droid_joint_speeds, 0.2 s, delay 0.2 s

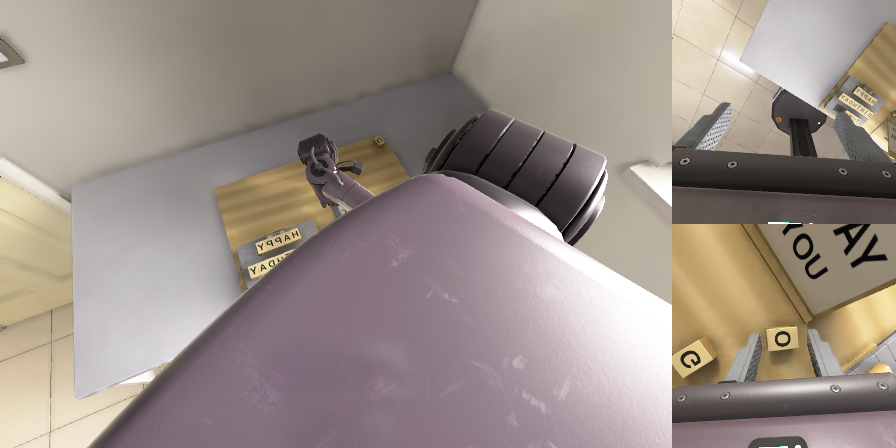R joints -4 14 4 88 30 -111 109, 335 -367 46, -40 -2 -92, -53 82 21, 48. L joints 144 15 -140 74 -81 57 130, 545 191 542, 0 0 -100, 0 -100 0, 110. Torso joints 869. Base. Head -50 64. Camera 96 -49 759, 28 -34 -90, -77 -64 0

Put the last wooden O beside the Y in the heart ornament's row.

[0.01, -0.01, 0.00, -0.03, 0.00, 0.02, 0.00, 0.56, 0.00, 0.00, 0.00, 0.00, 0.00, 0.00, 0.00, 0.00, 0.000, 0.000, 0.000, 0.00, 0.00, 0.00]
